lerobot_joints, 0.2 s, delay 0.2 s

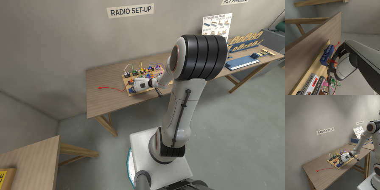R joints 16 14 135 -71 -58 -14, 586 36 58, 78 3 -63, -8 99 -5, 1, tips 26 51 154, 26 82 156, 9 64 89, -15 61 80, -32 59 73. Torso joints 508. Base. Camera 12 138 715, 57 -14 -81, -25 -97 0
{"j1.pos": 16.3, "j2.pos": 14.0, "j3.pos": 135.4, "j4.pos": -71.0, "j5.pos": -57.8, "j6.pos": -14.2, "grip.pos": 1, "thumb_x.pos": 26.4, "thumb_y.pos": 50.7, "thumb_z.pos": 154.4, "index_x.pos": 25.6, "index_y.pos": 82.3, "index_z.pos": 156.1, "middle_x.pos": 9.5, "middle_y.pos": 63.7, "middle_z.pos": 89.0, "ring_x.pos": -14.6, "ring_y.pos": 61.1, "ring_z.pos": 79.5, "little_x.pos": -31.6, "little_y.pos": 58.9, "little_z.pos": 72.6, "t1.pos": 507.8, "forward.pos": 0.0, "left.pos": 0.0, "turn_left.pos": 0.0}

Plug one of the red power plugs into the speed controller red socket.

{"j1.pos": 15.9, "j2.pos": 14.2, "j3.pos": 136.1, "j4.pos": -69.4, "j5.pos": -56.8, "j6.pos": -15.5, "grip.pos": 0, "thumb_x.pos": 28.0, "thumb_y.pos": 71.7, "thumb_z.pos": 144.4, "index_x.pos": 30.8, "index_y.pos": 60.0, "index_z.pos": 142.4, "middle_x.pos": 9.4, "middle_y.pos": 63.7, "middle_z.pos": 89.4, "ring_x.pos": -15.1, "ring_y.pos": 60.6, "ring_z.pos": 79.6, "little_x.pos": -31.0, "little_y.pos": 59.0, "little_z.pos": 73.5, "t1.pos": 507.8, "forward.pos": 0.0, "left.pos": -0.1, "turn_left.pos": 0.0}
